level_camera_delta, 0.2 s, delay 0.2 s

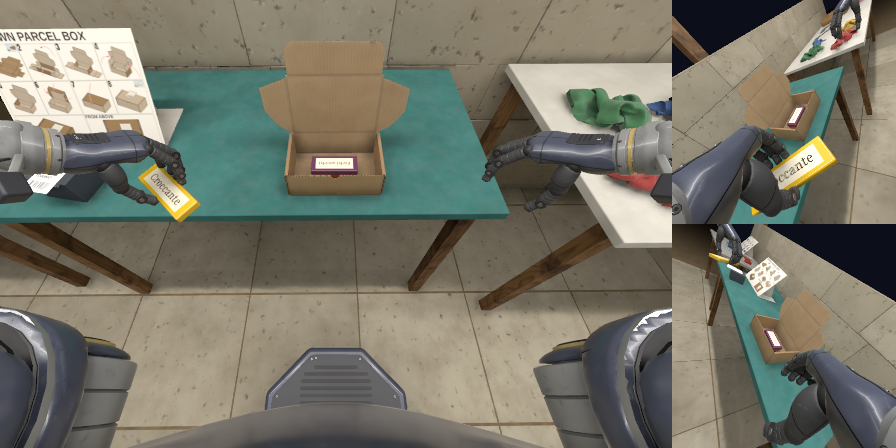R 304 366 301, -18 98 6, -70 -17 69, 68, tips 15 5 124, 21 88 126, 4 88 125, -12 89 122, -27 91 109. L -298 366 304, 18 98 7, -68 17 -72, 40, tips 15 -18 124, 21 -73 125, 4 -73 125, -13 -73 122, -27 -69 109. Base. Head 0 58. Camera 1368, 0 85 53, 100 0 0

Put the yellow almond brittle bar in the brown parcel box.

R500500501500500500501t500500500i500501500m500500500r500501500l500500500 L568518560496478504485t501479495i500512497m500507498r501502500l500500500 B500500500 E499500
